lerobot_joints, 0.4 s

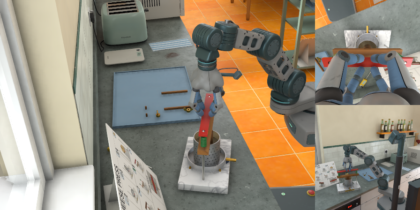R joints -25 -13 31 44 0 105 4, 550 340 1162, 0 0 -100, 83 56 0, 31, tips 0 -25 156, 25 0 157, 0 25 157, -25 0 157. Torso joints 596. Base. Camera 664 1515 1927, 4 -85 -53, -100 -1 -6
{"j1.pos": -25.3, "j2.pos": -12.9, "j3.pos": 30.8, "j4.pos": 44.0, "j5.pos": -0.2, "j6.pos": 105.1, "j7.pos": 4.2, "grip.pos": 19, "thumb_x.pos": 0.0, "thumb_y.pos": -24.7, "thumb_z.pos": 156.4, "index_x.pos": 24.5, "index_y.pos": 0.0, "index_z.pos": 156.8, "middle_x.pos": 0.0, "middle_y.pos": 24.8, "middle_z.pos": 156.5, "ring_x.pos": -24.7, "ring_y.pos": 0.0, "ring_z.pos": 156.6, "t1.pos": 595.9, "forward.pos": 0.0, "left.pos": 0.0, "turn_left.pos": 0.0}

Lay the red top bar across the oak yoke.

{"j1.pos": -24.5, "j2.pos": -14.1, "j3.pos": 29.4, "j4.pos": 48.2, "j5.pos": -0.3, "j6.pos": 102.2, "j7.pos": 4.6, "grip.pos": 10, "thumb_x.pos": 0.0, "thumb_y.pos": -6.8, "thumb_z.pos": 147.5, "index_x.pos": -3.4, "index_y.pos": 0.0, "index_z.pos": 140.8, "middle_x.pos": 0.0, "middle_y.pos": -3.1, "middle_z.pos": 141.4, "ring_x.pos": 3.3, "ring_y.pos": 0.0, "ring_z.pos": 140.6, "t1.pos": 595.9, "forward.pos": 0.0, "left.pos": 0.0, "turn_left.pos": 0.0}
